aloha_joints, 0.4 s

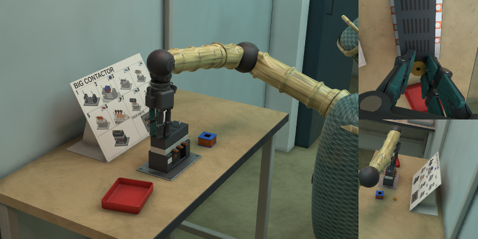R joints 107 12 96 89 -74 -99 -166, 685 162 152, 1 1 -100, -91 41 0, 22. Torso joints 443. Camera -101 1670 937, 39 -83 -40, -90 -44 1
[1.865, 0.214, 1.677, 1.561, -1.286, -1.730, -2.903, 0.19, 0.443]

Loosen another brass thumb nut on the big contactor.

[1.865, 0.216, 1.678, 1.562, -1.285, -1.731, -2.903, 0.33, 0.443]
